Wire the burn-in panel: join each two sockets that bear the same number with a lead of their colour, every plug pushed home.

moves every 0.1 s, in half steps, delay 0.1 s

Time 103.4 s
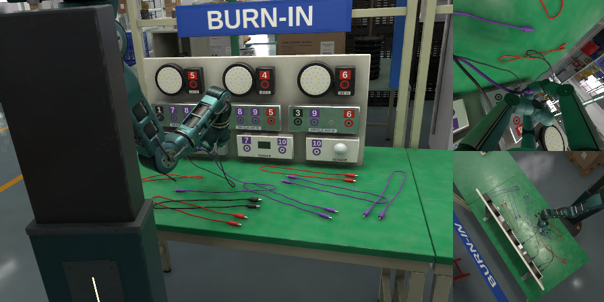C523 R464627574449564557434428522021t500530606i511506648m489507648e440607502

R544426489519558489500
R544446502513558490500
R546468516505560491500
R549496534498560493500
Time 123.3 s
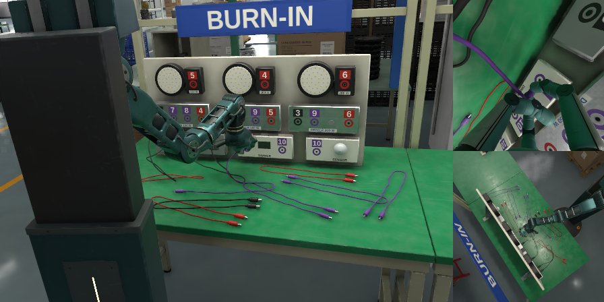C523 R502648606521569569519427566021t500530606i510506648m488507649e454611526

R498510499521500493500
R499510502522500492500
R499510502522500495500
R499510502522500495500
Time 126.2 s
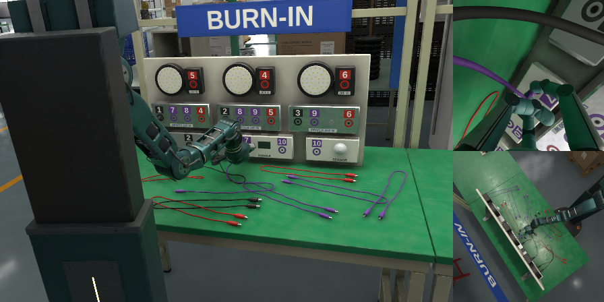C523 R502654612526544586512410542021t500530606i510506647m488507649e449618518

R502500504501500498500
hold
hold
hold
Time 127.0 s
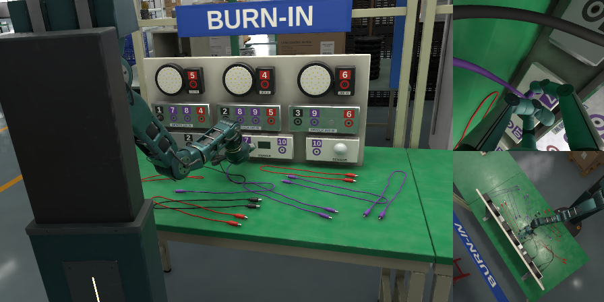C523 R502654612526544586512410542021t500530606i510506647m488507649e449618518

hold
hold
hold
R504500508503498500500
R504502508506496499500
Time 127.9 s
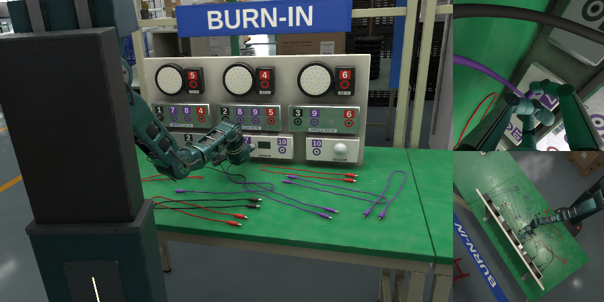C523 R502655613525542588511409540021t500530606i510506647m488507649e449618518

hold
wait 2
R502498510
R501496506
R500496503
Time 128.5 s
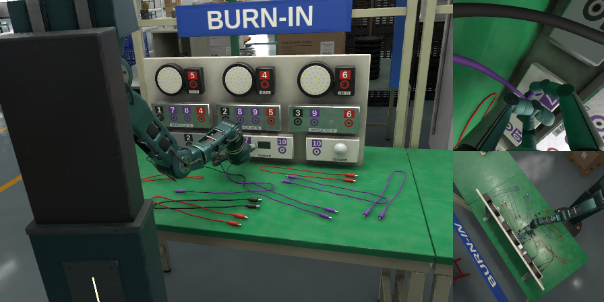C523 R502655613525542587511409540021t500530606i510506647m488507648e449618518

R500494503
R502494507
R501494511
R502494514
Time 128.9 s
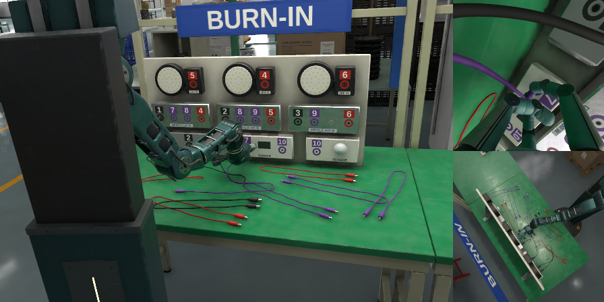C523 R502655613525542587511409540021t500530606i510506647m488507648e449618518

R505496517
hold
hold
hold
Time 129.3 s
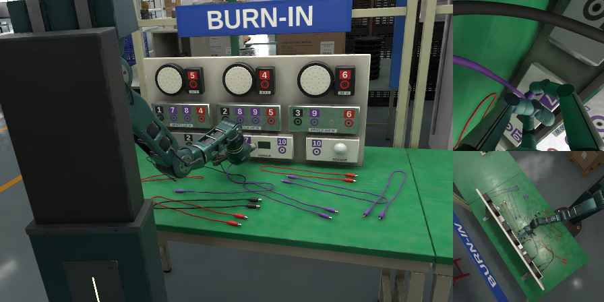C523 R502655613525542587511409541021t500530606i510506647m488507648e449617519

R503494515
R503494518
R505494522
R507496526
R507494529
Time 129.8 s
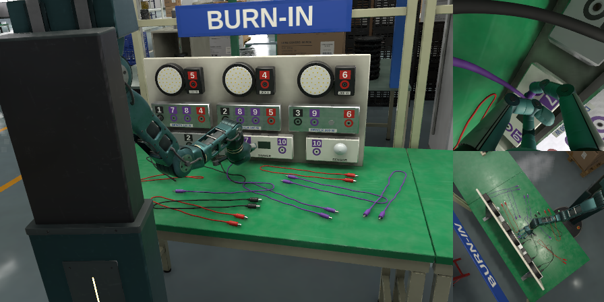C523 R502655613525542587511409541020t500530606i510506646m488507648e450617519

R508494532
R509494533
R511494534
hold
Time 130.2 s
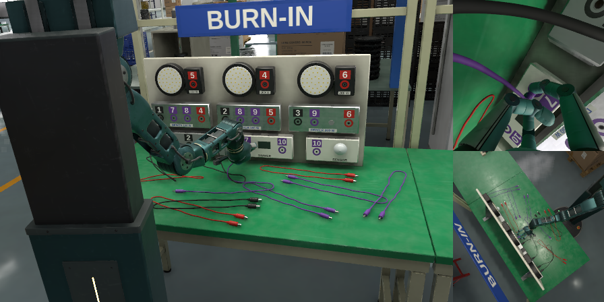C523 R503655615525542587511409541020t500530606i510506645m488507647e450616520

hold
hold
R503496518
R501498508
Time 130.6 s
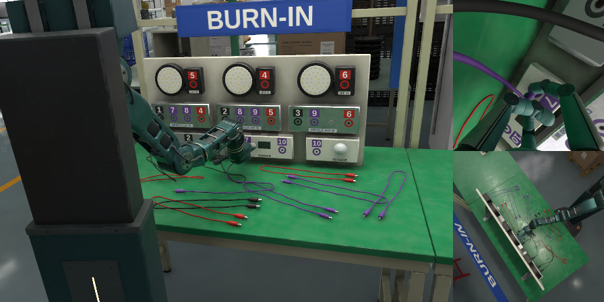C523 R503655615525542587511409541020t500530606i510506645m488507647e450616520

R500500503
R498500499
R498500496
hold
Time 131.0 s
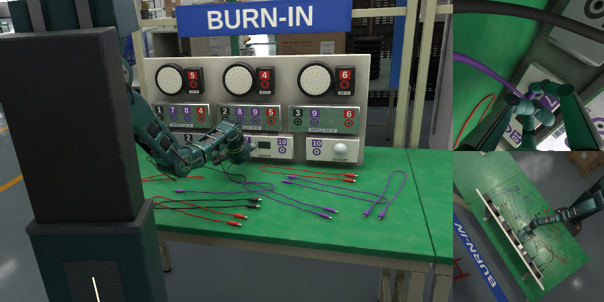C523 R503655614525541588511409540021t500530606i510506646m488507648e450617519

hold
R498502499
hold
Ri510506498m489506499
Rm490506498
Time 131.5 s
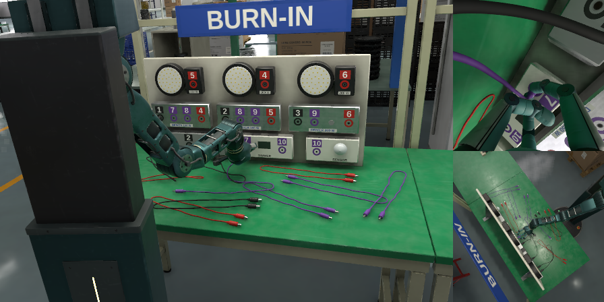C523 R503655614525541588511409540021t500530606i510506646m488507648e450617519

Ri511506498m489506498
Ri513508502m489506501
Ri506504505m496502504
Ri500500505m501499505
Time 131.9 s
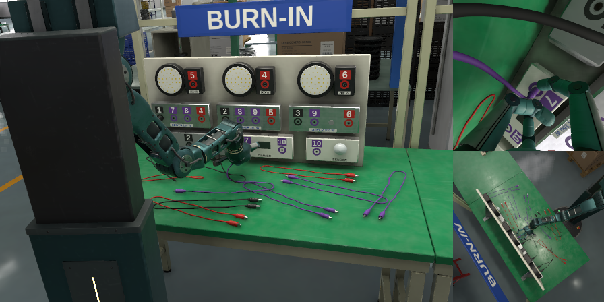C523 R503655614525542588511409540041t500530606i524514645m475514647e449617519

R500500500i496498504m504498504
Ri497498504
hold
Rm501499501
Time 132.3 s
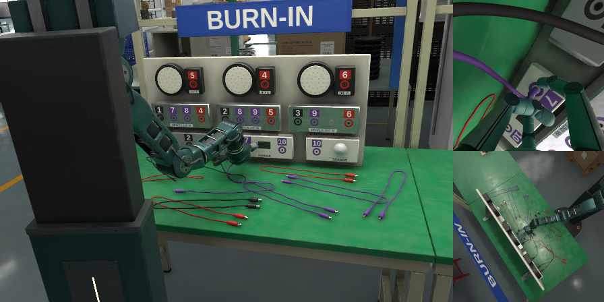C523 R503655614525541588511409540038t500530606i522513652m478513652e449617519

hold
hold
R496486489493500502500
R492472478485500503500
R489462463479500504500t500500501
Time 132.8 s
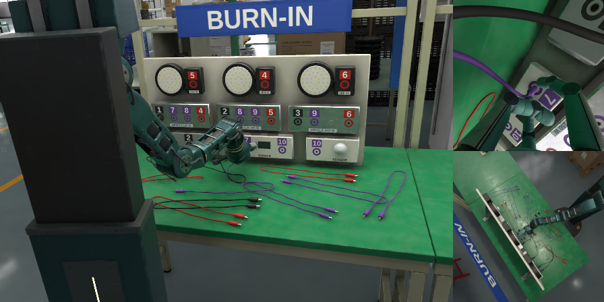C523 R502652611524546585512411545037t500530606i522513653m478513652e449617519

R485460452477500507500
R484466443475500508500
R484476443477500507500
R486484450481500505500
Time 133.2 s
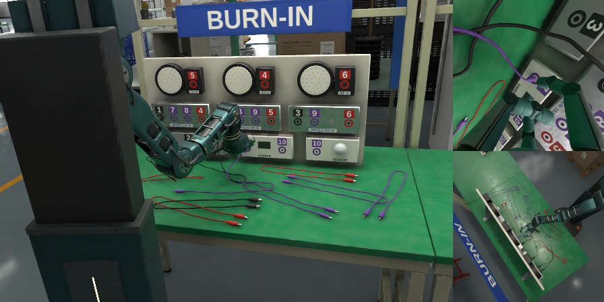C523 R498646600522561576516421559037t500530607i522513653m478513652e449617518

R488490460486500504500
R493494477
R499498492497500500500
R500500500
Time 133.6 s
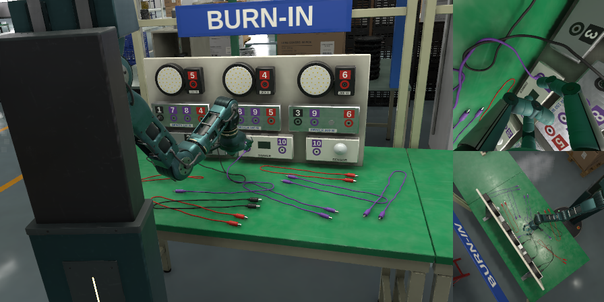C523 R497644594520566572517425564037t500530607i522513653m478513652e449618517

hold
hold
hold
R500496500
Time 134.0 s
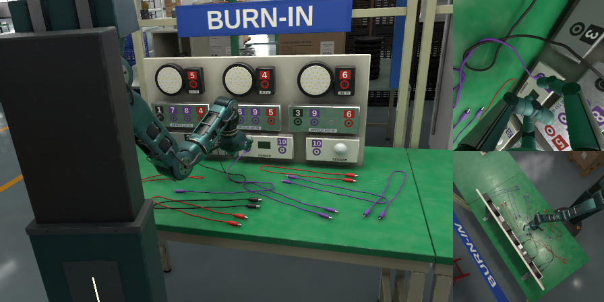C523 R497645594521566572517425564037t500530607i522513653m478513652e449618517

R500486500e500484500
R500470500e500468500
R500456500e502456501
R500446500e503454503
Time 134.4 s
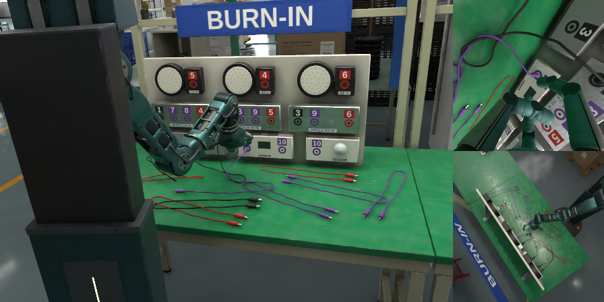C523 R497639595521566572517425564037t500530607i522513653m478513652e449612517

R500446500e503454503
R500454500e502456501
R500458500e500458500
R500462500e500458500
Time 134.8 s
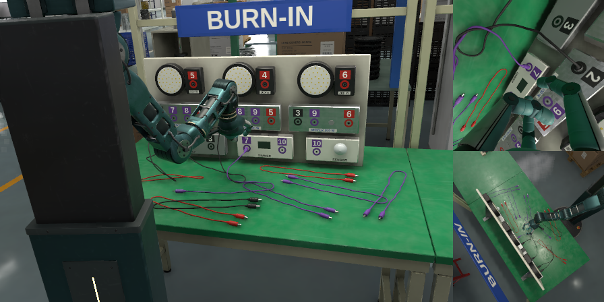C523 R497629595521566572517425564037t500530607i522513653m478513652e450605517

R500460500e500458500
R500460500e500458500
R500462500e498460499
R500474500e498464496
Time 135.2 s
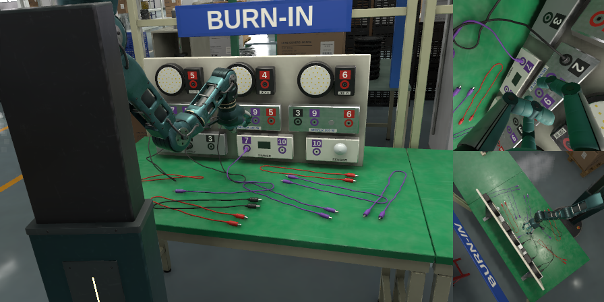C523 R497621595521566572517425564037t500530607i522513653m478513652e450596517

hold
hold
hold
hold
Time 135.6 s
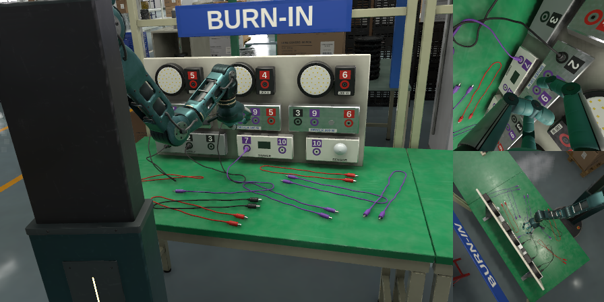C523 R497619595521566572517425564037t500530607i522513653m478513652e449592517

hold
R487508482500486500500
R472522462497470500500
R458536443497456500500
R450542434497446500500
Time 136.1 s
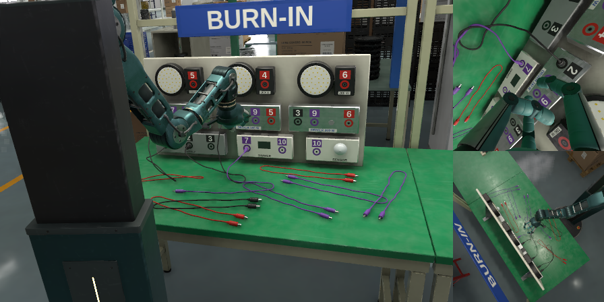C523 R494621591513567573511426566037t500530607i522513653m478513652e448594514

R445546431496442499500
R444546432496442499500
R444546432496440499500
R443546434494440498500
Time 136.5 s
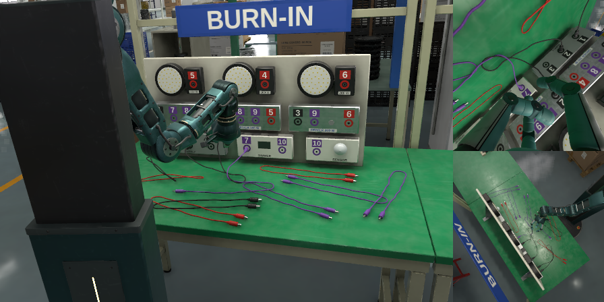C523 R482630577484569571483427567037t500530607i522513653m478513652e443599504

R441544442495440496500
R438542453497440497500
R436536472498440499500
R431532491497440500500
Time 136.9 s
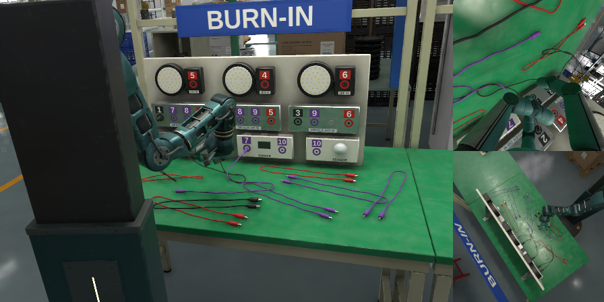C523 R467641563454571553451430552037t500530607i522513653m478513652e437602498

R427528511499440502500
R426524525499442502500
R429526531499448502500
R438534530499454502500
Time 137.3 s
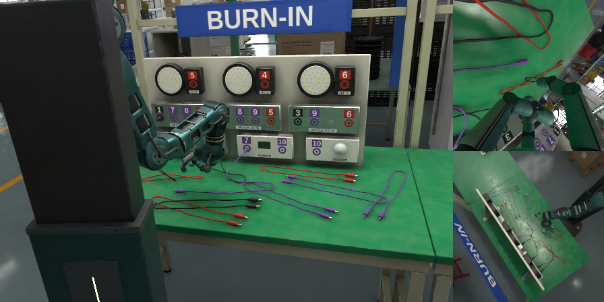C523 R453646564437571531436430531037t500530607i522513653m478513652e436601501

R457540522500468500500
R477540512500484500500
R492532504
R500520500
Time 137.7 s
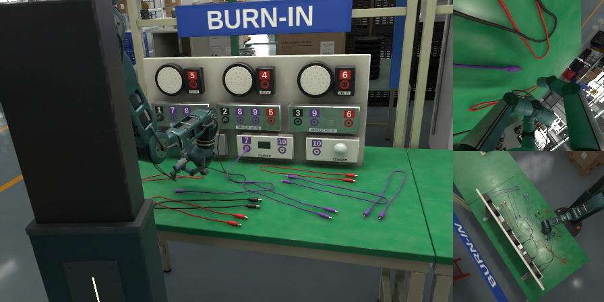C523 R443655568431571513431429514037t500530607i522513653m478513652e436600507

hold
R500502500
hold
hold
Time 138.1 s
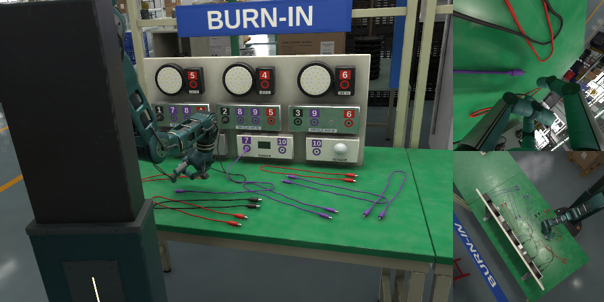C523 R443657568431571514431429515037t500530607i522513653m478513652e436600507

hold
hold
hold
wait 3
R507512498500496500500
